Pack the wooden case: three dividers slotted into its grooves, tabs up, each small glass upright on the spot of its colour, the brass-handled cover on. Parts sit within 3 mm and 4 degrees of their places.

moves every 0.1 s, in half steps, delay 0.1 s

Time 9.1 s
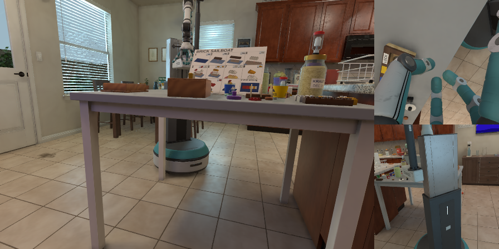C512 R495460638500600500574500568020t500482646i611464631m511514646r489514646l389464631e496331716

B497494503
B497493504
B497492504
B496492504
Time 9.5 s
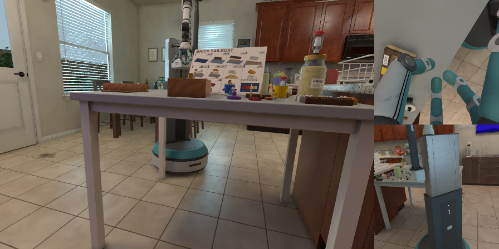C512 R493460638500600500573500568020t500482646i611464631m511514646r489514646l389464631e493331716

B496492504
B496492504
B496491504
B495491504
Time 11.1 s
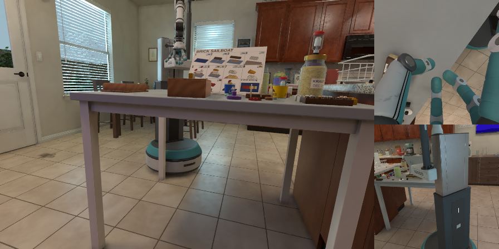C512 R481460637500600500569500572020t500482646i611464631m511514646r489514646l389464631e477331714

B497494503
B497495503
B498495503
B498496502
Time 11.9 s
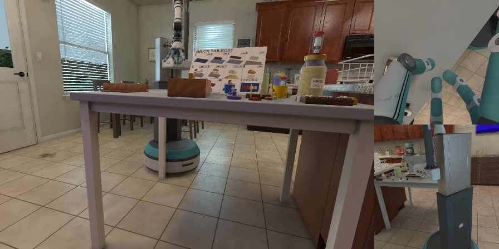C512 R478460636500600500568500573020t500482646i611464631m511514646r489514646l389464631e474331713

hold
hold
hold
hold
hold
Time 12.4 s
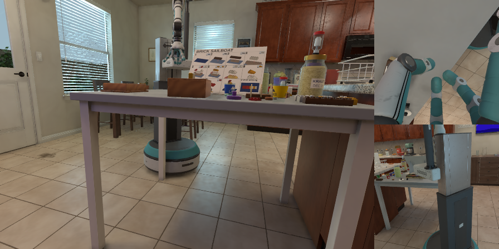C512 R478460636500600500568500573020t500482646i611464631m511514646r489514646l389464631e474331713

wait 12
R515506499500498500500
R532514495500494500500
R560528489500488500500
R584540485500482500500
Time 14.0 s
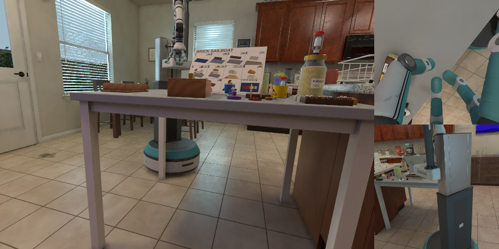C512 R486463635500600500565500576020t500482646i611464631m511514646r489514646l389464631e476332709

R590542485500482500500
R583538487500484500500
R558526490499488498500
R534516494499492498500
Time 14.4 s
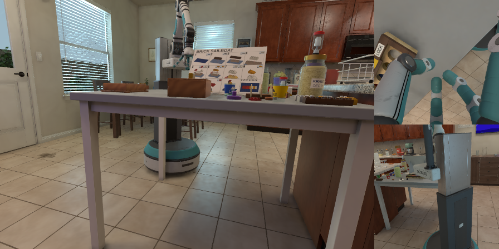C512 R502471632499600500556500583020t500482646i611464631m511514646r489514646l389464631e482335701

R513506500
hold
hold
B499500501
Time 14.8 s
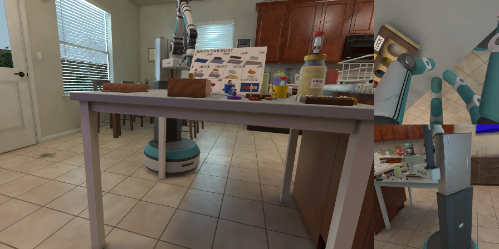C512 R505473631500600500554500584020t500482646i611464631m511514646r489514646l389464631e484337699

B495497507
B487491519
B476483533
B467476545
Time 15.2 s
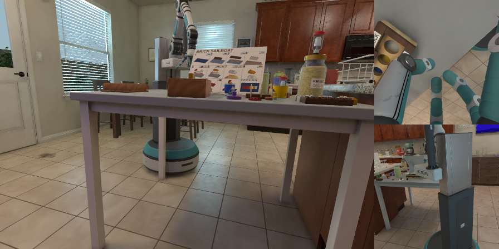C512 R506473634499600500551500586020t500482646i611464631m511514646r489514646l389464631e482337701

B460471556
B455467564
B451464570
B450462573
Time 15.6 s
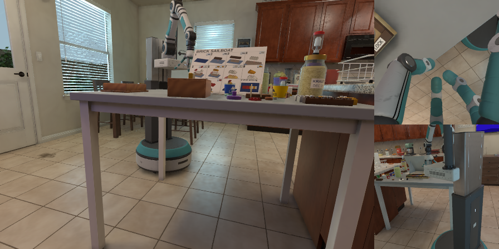C512 R503472650500600500535500594020t500482646i611464631m511514646r489514646l389464631e470336710

B450461573
B451463570
B454466566
B460471558
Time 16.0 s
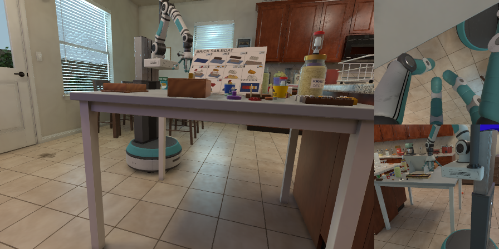C512 R497473668500600500514500599020t500482646i611464631m511514646r489514646l389464631e452337719

B467476548
B475482536
B484489523
B494495509
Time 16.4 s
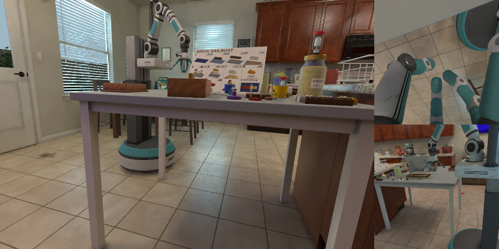C512 R491472678500600500500500600020t500482646i611464631m511514646r489514646l389464631e438337723

B499498501
B500496500
B499492502
B498487503
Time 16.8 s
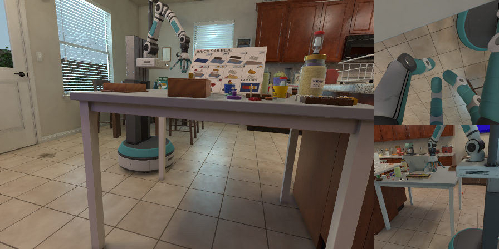C512 R491473677500600500499500600020t500482646i611464631m511514646r489514646l389464631e436337722

B496483503
B495480504
B495477505
B495473505
